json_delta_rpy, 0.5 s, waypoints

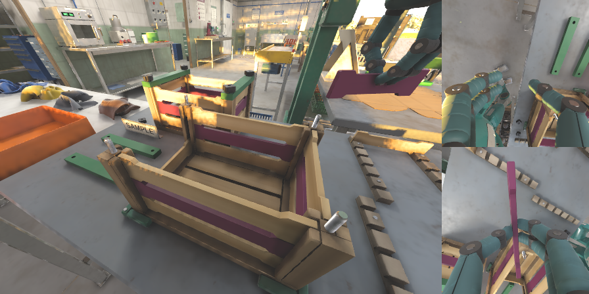R 442 -308 236, -11 0 -99, -99 -5 11, 1, tips 0 -10 144, 12 8 146, -12 8 146. L 299 329 253, 1 0 -100, 93 -36 0, 39, tips 0 29 145, 12 -27 146, -12 -28 147. Base. Head -5 38. Camera 194 -8 293, 78 -7 -62, -9 -100 0

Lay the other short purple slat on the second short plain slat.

{"right": {"position": {"x": 6.2, "y": 200.6, "z": -0.2}, "rotation": {"roll": 0.4, "pitch": -0.1, "yaw": 30.1}, "grip": 0.00, "thumb": {"thumb_x": 0.0, "thumb_y": 28.7, "thumb_z": -17.7}, "index": {"index_x": 0.0, "index_y": -24.2, "index_z": -12.9}, "middle": {"middle_x": 0.0, "middle_y": -21.5, "middle_z": -11.7}}, "left": {"position": {"x": -0.1, "y": 0.3, "z": -0.6}, "rotation": {"roll": 0.0, "pitch": 0.1, "yaw": 0.0}, "thumb": {"thumb_x": 0.0, "thumb_y": 0.1, "thumb_z": 0.0}, "index": {"index_x": 0.0, "index_y": -0.1, "index_z": -0.1}, "middle": {"middle_x": 0.0, "middle_y": -0.1, "middle_z": -0.1}}, "base": {"forward": -0.1, "left": -0.1, "turn_left": 0.0}, "head": {"pan": 0.1, "tilt": 0.0}}
